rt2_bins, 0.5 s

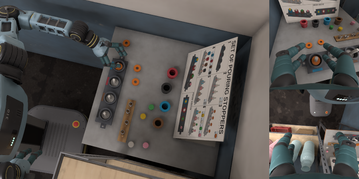R 234 -134 348, 0 0 -100, 0 100 0, 112, tips 19 -66 131, 19 66 131, -19 66 131, -19 -66 131. L 426 382 103, 78 -23 -58, -28 -96 0, 45, tips 19 31 131, 19 -31 131, -19 -31 131, -19 31 131. Base. Camera 573 -37 1295, -5 24 -97, 99 16 -1

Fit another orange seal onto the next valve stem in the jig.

0 128 128 128 128 128 128 0 128 128 128 128 128 128 128 128 128 128 128 128 137 202 99 131 139 144 151 128 128 128 128 128 128 128 128 128 128 128 128 128 128 128
